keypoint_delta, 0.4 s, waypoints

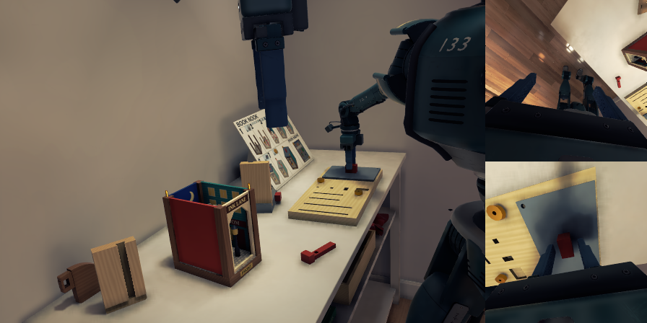R 356 474 1433, 0 100 0, 47 0 88, 44. L 24 71 449, 0 100 0, -2 0 100, 110. Base. Camera 540, -3 28 96, 99 11 0

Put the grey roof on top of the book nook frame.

R500514499499501501499501501 L500500500
